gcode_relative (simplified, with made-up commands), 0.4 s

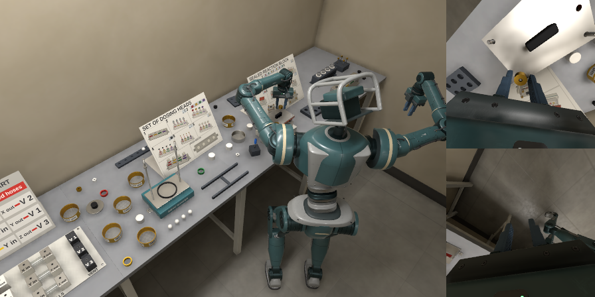R 455 -504 1022, 0 0 -100, -98 -20 0, 33. L 524 170 965, 0 -1 -100, 4 100 -1, 33. Base. Camera -971 407 2094, 71 5 -71, 7 -100 0

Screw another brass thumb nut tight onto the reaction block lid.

T2 G91 G1 X0.2 Y-0.2 Z-0.1 A0.3 B0.8 C50.3 S33.0
